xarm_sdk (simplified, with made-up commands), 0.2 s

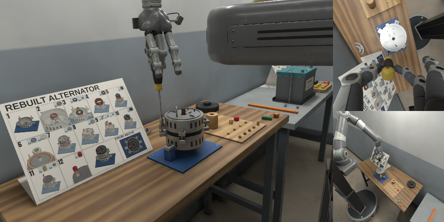R 449 -174 314, -1 0 -100, -77 63 0, 30, tips 0 -29 176, 30 98 176, 0 25 178, -30 95 176. Base. Camera 21 530 433, 47 -82 -31, -88 -48 -7
arm.set_servo_cartesian([449.4, -173.7, 313.9, 179.8, -0.2, -129.3])
arm.set_gripper_position(169)
arm.move_thumb(0.0, -28.5, 175.5)
arm.move_index(30.3, 97.6, 175.6)
arm.move_middle(0.0, 25.1, 177.9)
arm.move_ring(-30.3, 95.2, 176.4)
base.move(0.0, 0.0, 0.0)

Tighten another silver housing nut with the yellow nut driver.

arm.set_servo_cartesian([449.5, -173.6, 313.9, 180.1, 0.1, -114.3])
arm.set_gripper_position(218)
arm.move_thumb(0.0, -34.5, 175.5)
arm.move_index(30.3, 105.6, 171.6)
arm.move_middle(0.0, 31.1, 177.9)
arm.move_ring(-30.3, 103.2, 172.4)
base.move(0.0, -0.1, 0.0)
